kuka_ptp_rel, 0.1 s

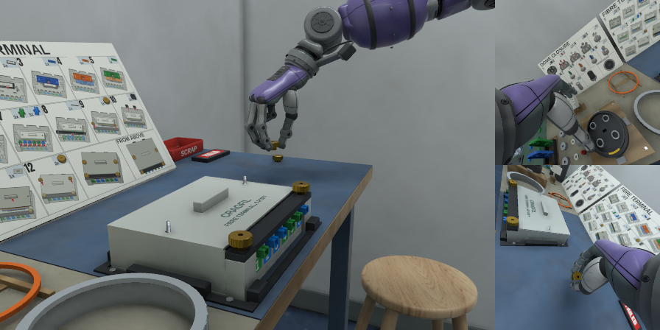R joints 42 67 -47 91 93 -44 -42, 441 -321 86, 0 0 -100, 68 74 0, 15, tips 15 33 124, 23 61 125, 6 64 125, -10 43 56. L joints 64 91 -57 125 62 -55 43, 411 353 256, 0 0 -100, -100 0 0, 96, tips 15 12 123, 21 -106 124, 4 -106 125, -13 -107 122. Torso joints 512. Base. Camera 156 400 245, 41 -88 -25, -91 -42 -1

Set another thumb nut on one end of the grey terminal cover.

R: PTP_REL {A1 0.82, A2 -1.05, A3 0.07, A4 -0.62, A5 1.19, A6 -2.61, A7 -3.72}
R: GRIP(0.2)
L: PTP_REL {A1 0.01, A2 0.05, A3 0.01, A4 0.05, A5 0.00, A6 0.01, A7 0.02}
